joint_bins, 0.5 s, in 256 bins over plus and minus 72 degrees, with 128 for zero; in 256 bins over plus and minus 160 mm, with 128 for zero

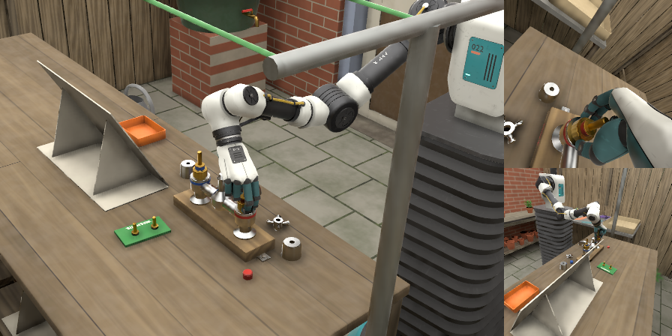R joints 49 16 66 48 -101 -64, 589 -262 119, 0 0 -100, 37 93 0, 29, tips 14 25 124, 24 69 125, 6 68 125, -10 41 62, -21 40 56. Torso joints 400. Base. Camera 1471 617 949, -62 -60 -51, -71 71 2

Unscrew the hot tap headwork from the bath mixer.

156 123 76 118 119 75 87 127 108 133 129 140 130 128 139 131 128 128 128 128 128 129 128 128 128 128
